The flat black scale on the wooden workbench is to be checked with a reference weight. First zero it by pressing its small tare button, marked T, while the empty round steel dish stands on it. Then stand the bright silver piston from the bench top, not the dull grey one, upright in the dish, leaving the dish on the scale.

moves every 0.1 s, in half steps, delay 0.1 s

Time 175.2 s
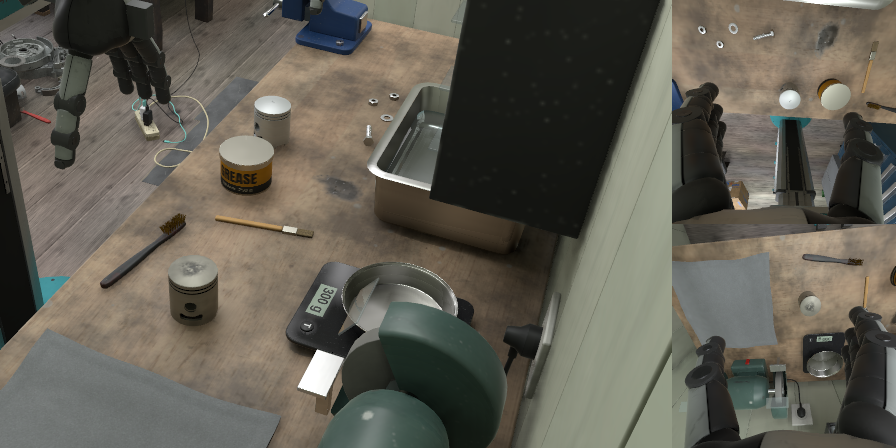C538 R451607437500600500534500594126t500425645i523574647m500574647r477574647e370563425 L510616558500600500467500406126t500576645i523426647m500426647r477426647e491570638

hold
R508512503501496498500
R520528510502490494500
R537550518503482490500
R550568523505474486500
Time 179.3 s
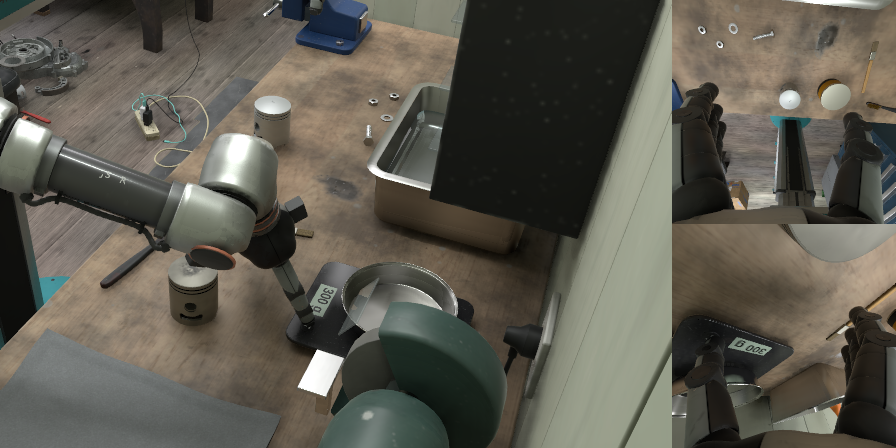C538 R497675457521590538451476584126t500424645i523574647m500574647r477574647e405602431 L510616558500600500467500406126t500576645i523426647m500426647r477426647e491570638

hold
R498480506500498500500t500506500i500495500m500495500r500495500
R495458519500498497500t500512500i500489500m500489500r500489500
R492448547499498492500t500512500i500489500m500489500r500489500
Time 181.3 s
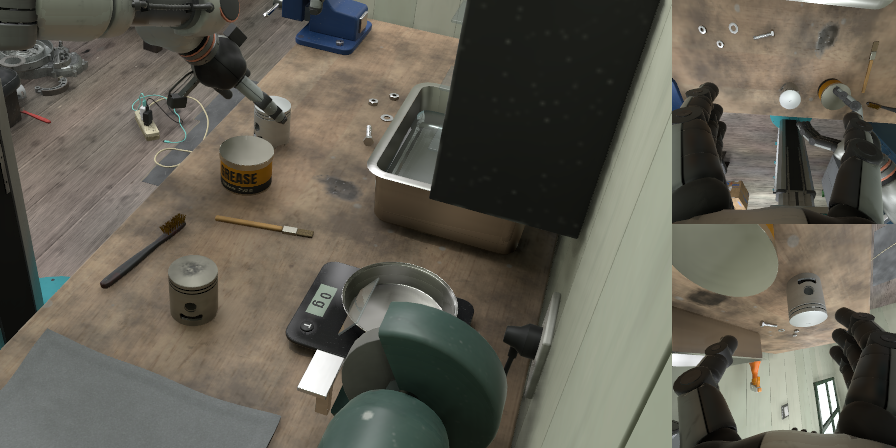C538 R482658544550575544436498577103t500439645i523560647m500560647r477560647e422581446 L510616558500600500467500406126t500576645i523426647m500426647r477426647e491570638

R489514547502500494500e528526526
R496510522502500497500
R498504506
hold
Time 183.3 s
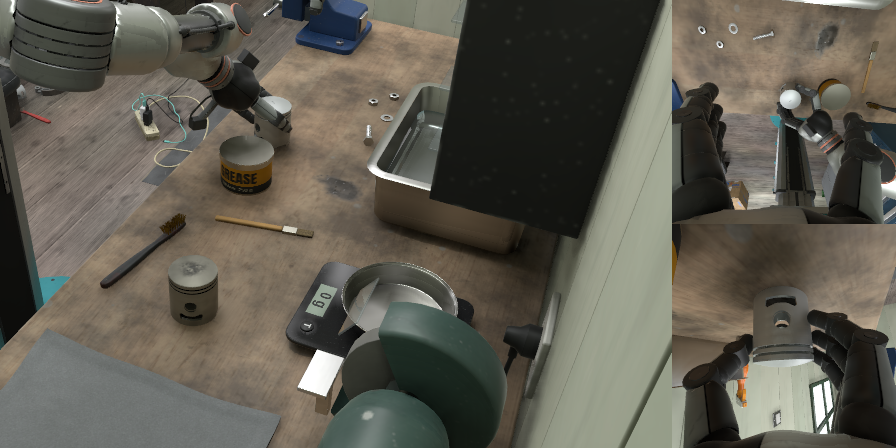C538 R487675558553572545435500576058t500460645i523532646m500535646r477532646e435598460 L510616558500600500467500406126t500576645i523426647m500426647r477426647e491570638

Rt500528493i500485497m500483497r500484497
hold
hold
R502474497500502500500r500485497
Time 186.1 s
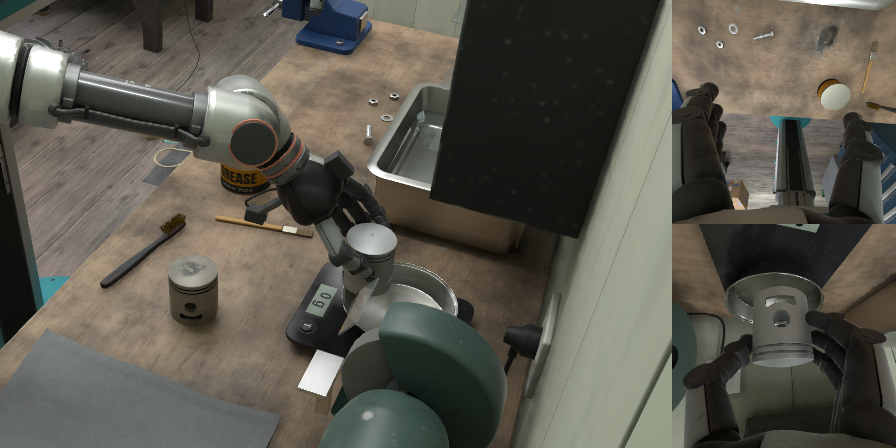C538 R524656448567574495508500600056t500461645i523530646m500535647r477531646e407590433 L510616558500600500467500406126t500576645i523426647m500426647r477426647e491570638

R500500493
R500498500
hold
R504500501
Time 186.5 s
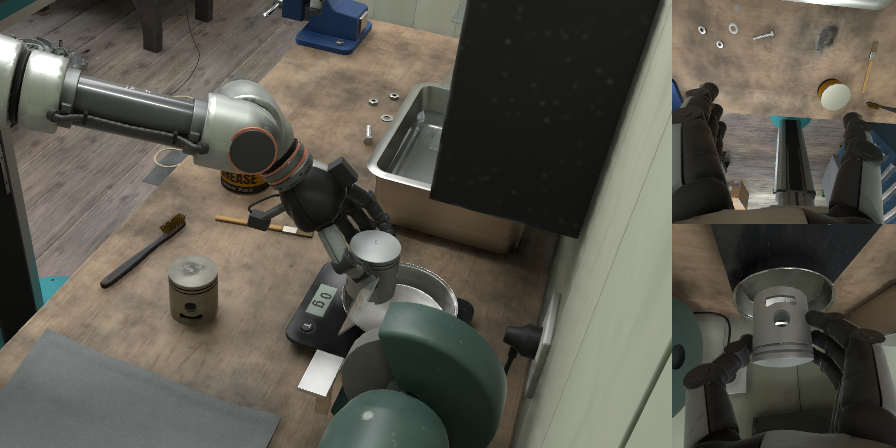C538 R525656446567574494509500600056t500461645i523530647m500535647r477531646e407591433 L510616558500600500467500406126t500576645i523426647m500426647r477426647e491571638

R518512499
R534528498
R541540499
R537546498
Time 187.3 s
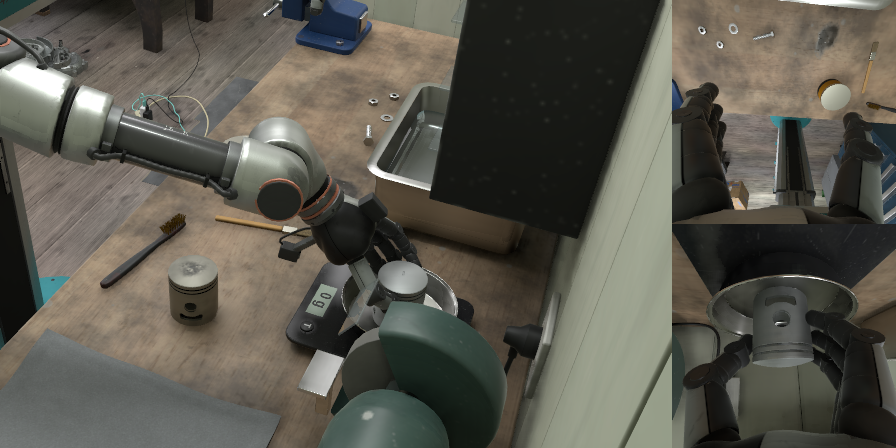C538 R535667445567574494509500600056t500461645i523530647m500535647r477531646e416600439 L510616558500600500467500406126t500576645i523426647m500426647r477426647e491571638

hold
hold
R500502500t500521496i500490498m500487498r500489498
Rt500507499i500497499m500496499r500496499
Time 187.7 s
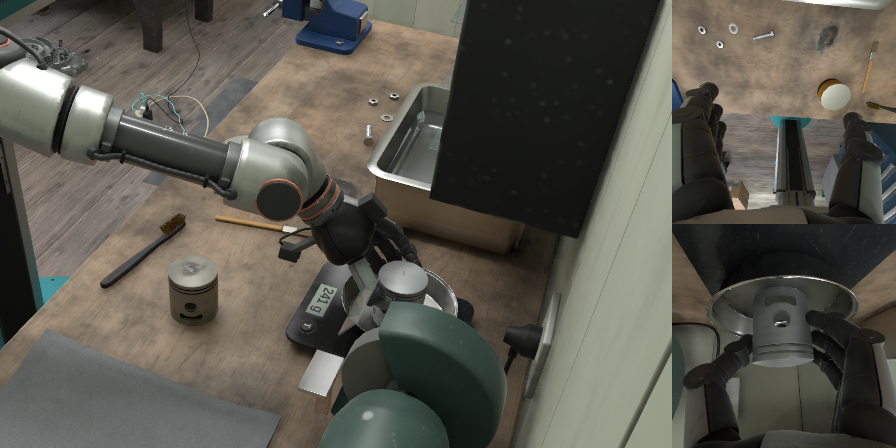C538 R535667445567574494509500600056t500461645i523530647m500535647r477531646e416600439 L510616558500600500467500406126t500576645i523426647m500426647r477426647e491571638

Rt500499500i500501500m500501500r500501500
Rt500499500i500501500m500501500r500501500
R500502500500500497500t500499500i500502500m500502500r500502500
R497498500t500498500i500502500m500502500r500502500
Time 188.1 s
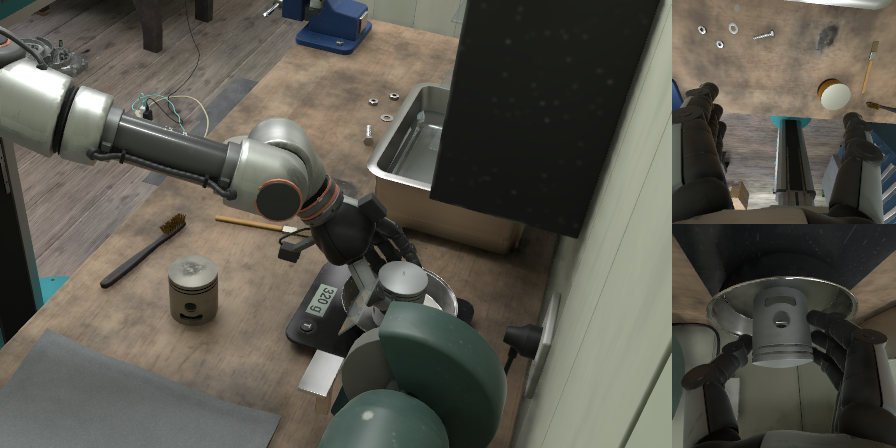C538 R534668445567574494509500600060t500458645i523532646m500536647r477532647e416600439 L510616558500600500467500406126t500576645i523426647m500426647r477426647e491571638

R486486502t500495500i500508500m500506500r500508500
R470470503t500488500i500515500m500511500r500515500e476464482 Le501500498
R449456504t500484500i500519500m500515500r500518500
R430448507t500482500i500520500m500517500r500519500
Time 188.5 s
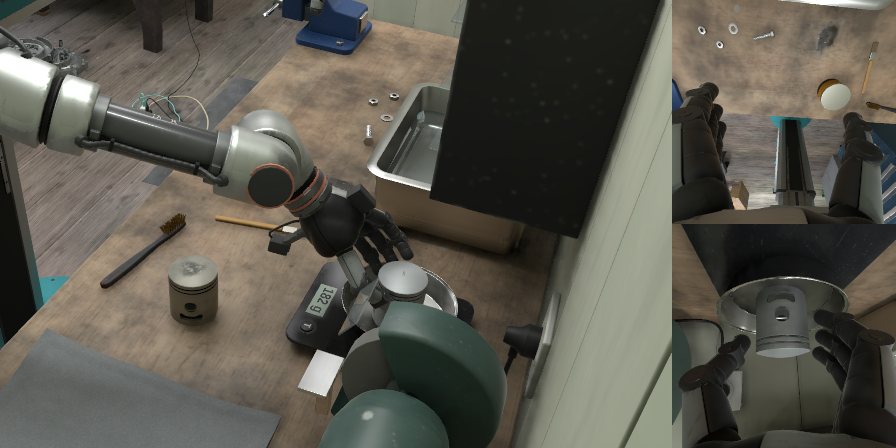C538 R530663446568573494509500600075t500451645i523542647m500544647r477543647e413597437 L510616558500600500467500406126t500576645i523426647m500426647r477426647e491571638

R415448506t500484501i500518500m500517500r500518500
R410450507t500489500i500513500
R411458508t500495500
R421466508e428474473
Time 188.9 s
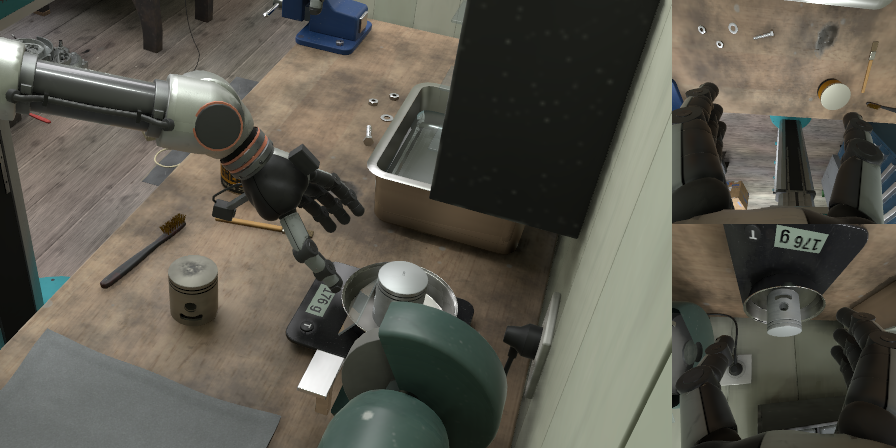C538 R512652447569572494509500600110t500434645i523563647m500562647r477562647e398586428 L510616558500600500467500406126t500576645i523426647m500426647r477426647e491571638

R440476507
R461484505t500500499
R482494501
R496498499
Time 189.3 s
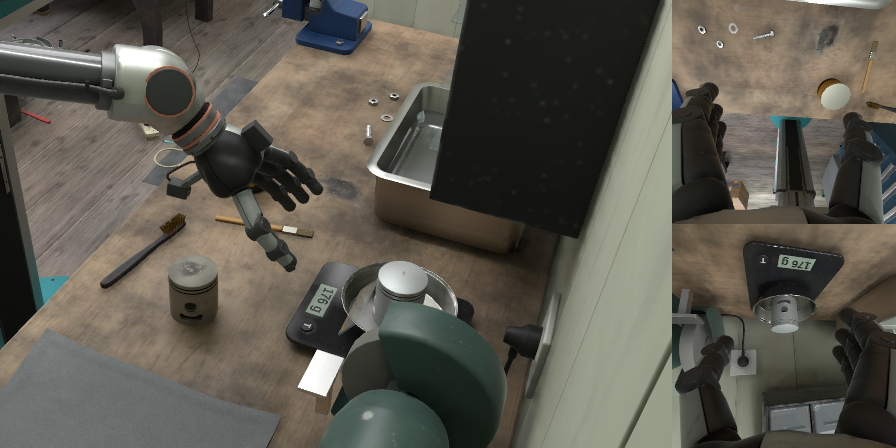C538 R500647449569572494509500600111t500435645i523564647m500563647r477563647e386583424 L510616558500600500467500406126t500576645i523426647m500426647r477426647e491571638

hold
R500500500
hold
hold
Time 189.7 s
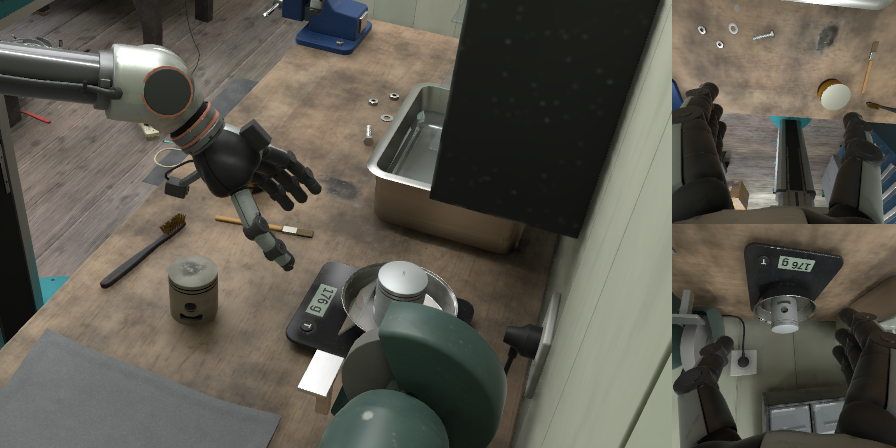C538 R500647448568573494509500600111t500435645i523564647m500563647r477563647e385583423 L510616558500600500467500406126t500576645i523426647m500426647r477426647e491571638

hold
hold
hold
hold
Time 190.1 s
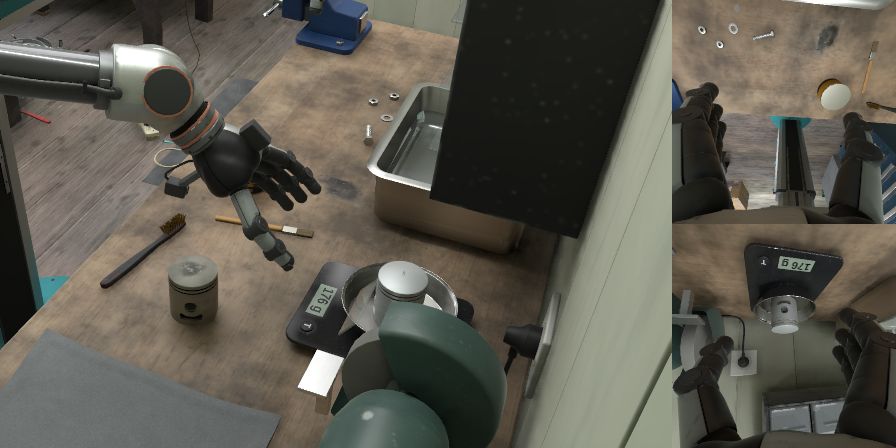C538 R500647448568573494509500600111t500434645i523564647m500563647r477563647e385583423 L510616558500600500467500406126t500576645i523426647m500426647r477426647e491571638

hold
hold
hold
hold
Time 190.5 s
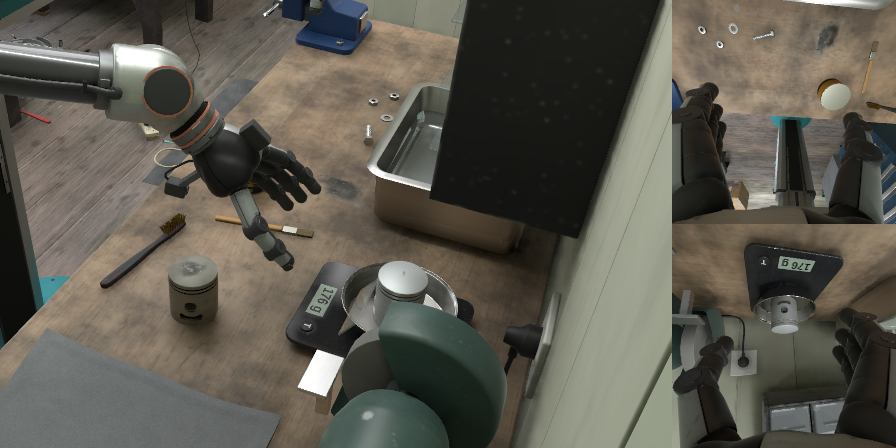C538 R500647448568573494509500600111t500434645i523564647m500563647r477563647e385583423 L510616558500600500467500406126t500576645i523426647m500426647r477426647e491571638

hold
hold
hold
hold
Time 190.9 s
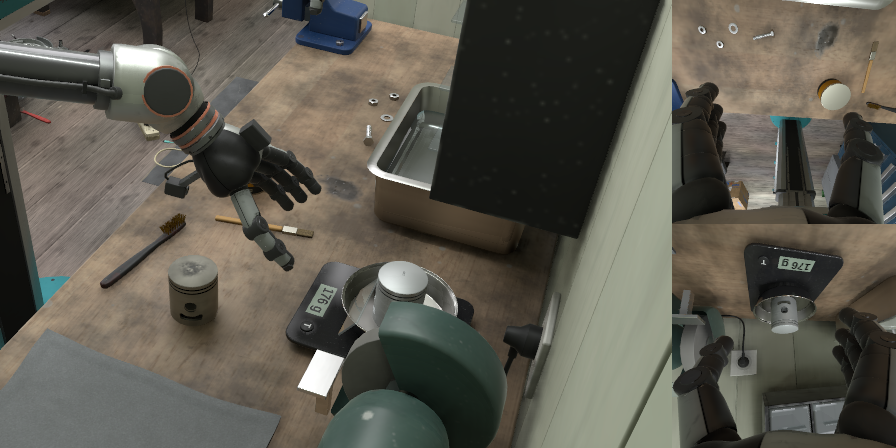C538 R500647448568573494509500600111t500434645i523564647m500563647r477563647e385583423 L510616558500600500467500406126t500576645i523426647m500426647r477426647e491571638

done
